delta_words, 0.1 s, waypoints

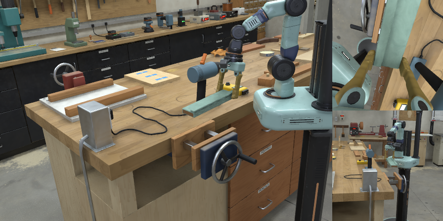R 205 401 1149, -19 98 -9, -65 -6 76, 59. Camera 1425, -3 37 93, 100 7 0

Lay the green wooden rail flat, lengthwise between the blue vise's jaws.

R down 60 tipnear 1 close 10
